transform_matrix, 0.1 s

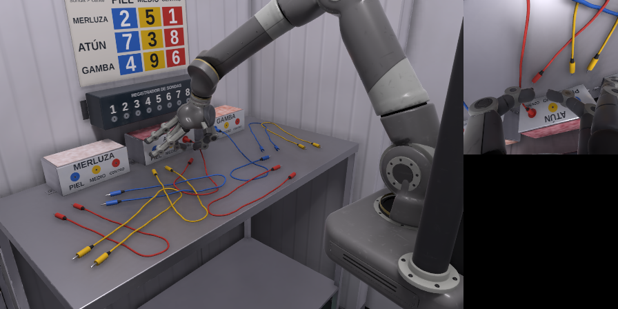R 688 186 54, 38 6 -92, 20 97 14, 19, tips 0 -22 158, 30 121 160, 0 20 160, -30 125 157. Base. Camera -266 682 475, 76 -52 -39, -58 -82 -2
matrix: -0.904 0.198 0.378 0.688 0.236 0.970 0.055 0.186 -0.356 0.139 -0.924 0.054; gripper: 0.019; thumb: 0.000 -0.022 0.158; index: 0.030 0.121 0.160; middle: 0.000 0.020 0.160; ring: -0.030 0.125 0.157
base: 0.000 0.000 0.000

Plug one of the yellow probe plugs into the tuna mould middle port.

matrix: -0.904 0.199 0.378 0.689 0.236 0.970 0.055 0.186 -0.356 0.139 -0.924 0.047; thumb: 0.000 -0.022 0.157; index: 0.030 0.126 0.155
